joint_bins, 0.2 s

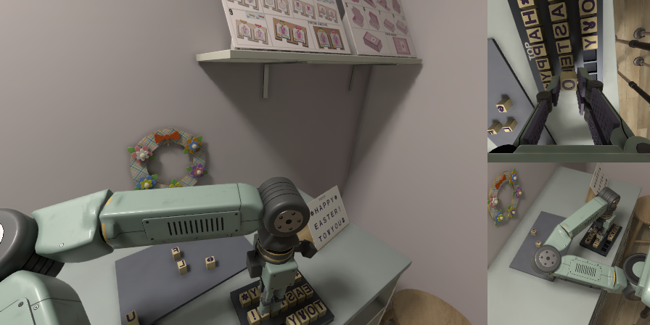R joints -24 110 69 134 65 92 -7, 447 -236 95, 8 0 -100, -96 28 -7, 23. Torso joints 618. Base. Camera 234 -48 532, 78 -48 -41, -52 -85 0

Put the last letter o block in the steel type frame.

143 128 131 137 129 122 84 0 129 128 128 128
